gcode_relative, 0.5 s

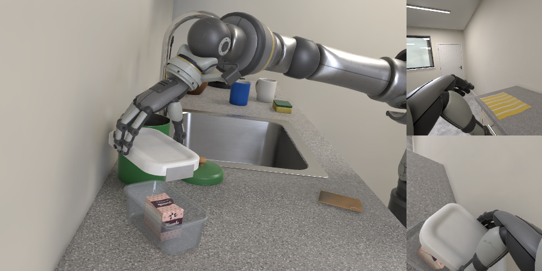R 561 -786 1058, 0 0 -100, 61 -79 0, 81, tips 13 -11 102, 18 95 100, 4 95 102, -10 95 100, -24 89 84. L 477 -63 1219, 25 -70 -67, -92 4 -39, 81, tips 13 10 103, 18 -89 104, 3 -90 105, -11 -90 102, -24 -88 86. Camera 1208 -729 1290, -95 3 -30, 0 99 12

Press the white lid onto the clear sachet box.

T1 G91 G1 X15.9 Y21.6 Z-45.9 A4.6 B2.5 C0.0 S78.5
T1 M100 (thumb) -1.5 -1.0 0.1
T2 G91 G1 X-0.1 Y-0.1 Z0.0
